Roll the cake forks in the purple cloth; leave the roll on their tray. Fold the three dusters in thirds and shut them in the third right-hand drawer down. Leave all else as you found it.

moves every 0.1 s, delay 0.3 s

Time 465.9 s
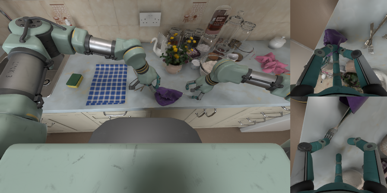C560 R576634337486597520501480598053t500465646i530517647m470518647e636561279 L514614329540592499415537536001t500503646i511496648m497489642e424542323 E500560

Rt500494503 L493498498
L492497499
L492497498500501501500
L492497499e495493498
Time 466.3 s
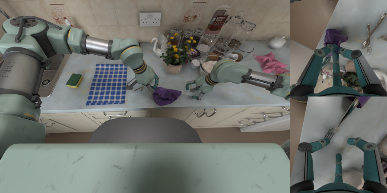C560 R577633337486597520501480598053t500466647i530517647m470518647e636561279 L512613329539592500415536538001t500503646i511496648m497489642e422541322 E500560

L493497499501502501500e496494499
Rt500493501 L493498498e494496498
L493496498i458522457
L493498498500501500500
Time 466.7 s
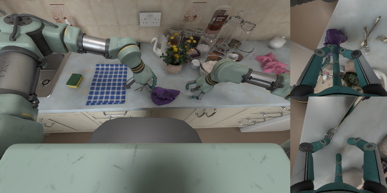C560 R577633337486597520501480598053t500466647i530517647m470518647e636561279 L510612329538593499415535539002t500503646i511496648m498489642e420539322 E500560

L493497498500501500500
L493496499501501500500
L492497499501501501500
L492497498
